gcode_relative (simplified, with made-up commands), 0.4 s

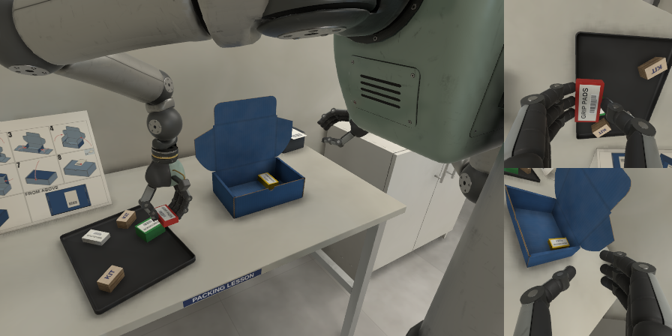R 504 -226 205, 73 50 -47, 67 -40 62, 37, tips 0 -28 145, 23 26 147, 0 26 147, -23 27 146. L 462 321 101, -2 12 -99, -18 98 12, 35, tips 0 27 145, 23 -26 147, 0 -26 146, -23 -25 147. Base. Camera -190 439 577, 76 -43 -48, -48 -88 2

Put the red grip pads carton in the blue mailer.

T1 G91 G1 X0.0 Y-0.6 Z-0.1
T2 G91 G1 X61.2 Y-82.4 Z15.9 A3.8 B0.8 C-8.5 S20.2
